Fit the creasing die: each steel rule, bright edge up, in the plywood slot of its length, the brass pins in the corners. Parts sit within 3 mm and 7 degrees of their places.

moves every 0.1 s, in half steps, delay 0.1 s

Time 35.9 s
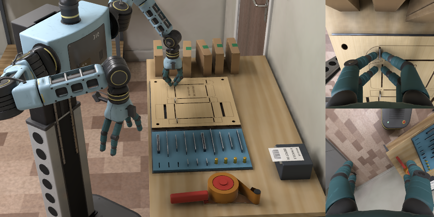C535 R466721532500600500554500584111t519434631i519566631m481566631r481434631e392677518 L507803741500600500600500503011t519513631i519486631m481488631r481512631e460688753

L507472393e515508499
L509484369i500501500
L511492357
L511496352
L511498352
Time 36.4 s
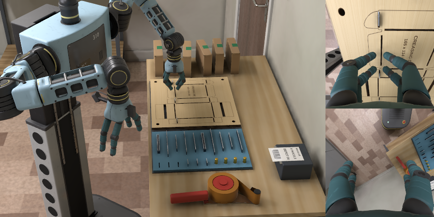C535 R466721532500600500554500584111t519434631i519566631m481566631r481434631e392677518 L508798724500600500600500503014t519515631i519485631m481485631r481515631e464689753

L511498352
L511498352
L510498350
L510500350
L508500351
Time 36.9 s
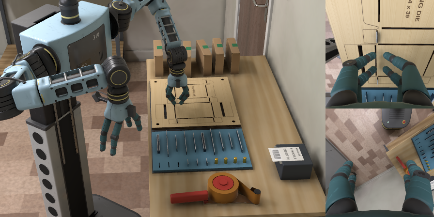C535 R466721532500600500554500584111t519434631i519566631m481566631r481434631e391677518 L511797691500600500600500503014t519515631i519485631m481485631r481515631e485697746

L510498350
L510498350e610526386
L510498350
L508498351
L508498351
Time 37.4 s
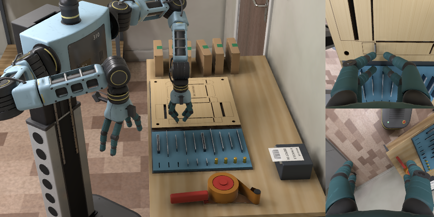C535 R466721532500600500554500584111t519434631i519566631m481566631r481434631e391677518 L514798660500600500600500503014t519515631i519485631m481485631r481515631e508703726

L508498351
L508498351
L508498351e532518362
L510498350
L511498352
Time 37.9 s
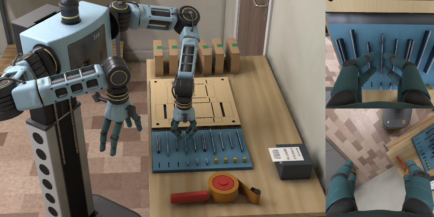C535 R466721532500600500554500584111t519434631i519566631m481566631r481434631e391677518 L516798630500600501600500504014t519515631i519485631m481485631r481515631e520708698

L511498357
L508500367
L506506395
L504512426
L502516461
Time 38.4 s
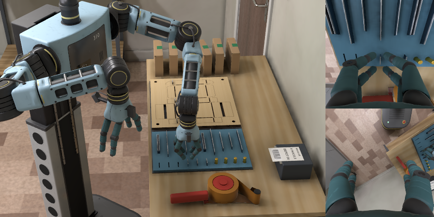C535 R466721532500600500554500584111t519434631i519566631m481566631r481434631e391677518 L518798604500600501600500504014t519515631i519485631m481485631r481515631e519712672

L503516485
L503512496
L501506502
hold
hold
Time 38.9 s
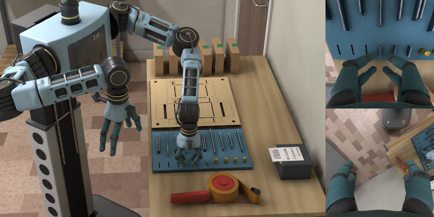C535 R466721532500600500554500584111t519434631i519566631m481566631r481434631e391677518 L518801597500600500600500503014t519515631i519485631m481485631r481515631e517714667

hold
hold
L500500504
L501500506
hold
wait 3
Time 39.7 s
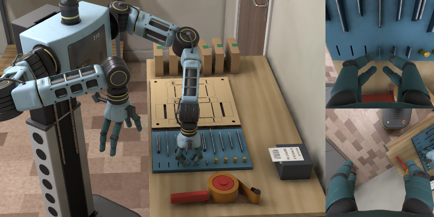C535 R466721532500600500554500584111t519434631i519566631m481566631r481434631e391677518 L519801597500600500600500503014t519515631i519485631m481485631r481515631e517714667

L498506501
L498512501t500495500i500505500m500504500r500496500
L498518501
L498518501i500505500r500496500
L496516502t500495500i500505500m500504500r500495500
L499512503t500495500i500505500m500504500
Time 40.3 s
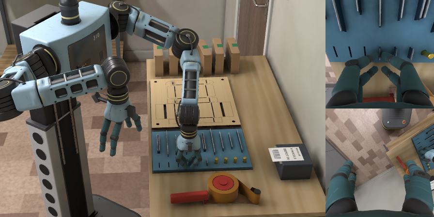C535 R466721532500600500554500584111t519434631i519566631m481566631r481434631e391677518 L518804597500600500600500503004t519510631i519490631m481489631r481511631e517716667

Lt500495500i500505500m500504500r500495500
Lt499500500i500501500m500504500r500495500
Lm500504500
Lt500493497i500511495m500507497r500492496
L499498503t500486494i500520490m500516491r500484491
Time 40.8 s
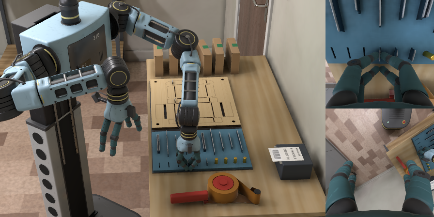C535 R466721532500600500554500584111t519434631i519566631m481566631r481434631e391677518 L519805597500600500600500503000t518508631i519492632m481493631r481506632e516716666

L499494503t500482490i500526484m500523485r500477484
L499478503t500484491r500478486
L500462504t500484491i500526484r500478486
L508448523m500522487
L518444547
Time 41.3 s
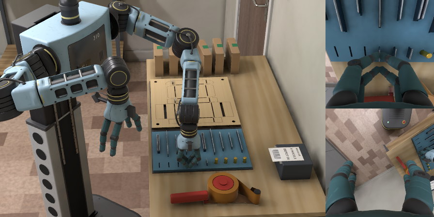C535 R466721532500600500554500584111t519434631i519566631m481566631r481434631e391677518 L519802597500600500600500503000t518505630i519493631m481495630r481505630e517715667

L534456582
L548472610e519468601
L557486631e512470613
L559494639
L558498641
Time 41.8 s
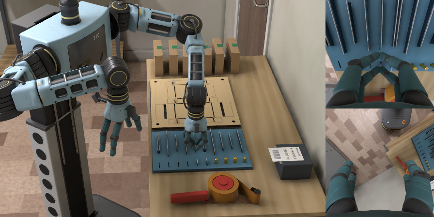C535 R466721532500600500554500584111t519434631i519566631m481566631r481434631e391677518 L527795616500600499600500503000t518505630i519493631m481495630r481505630e521709683

L558500641
L560500640
L560500640
L559500639
L558500637
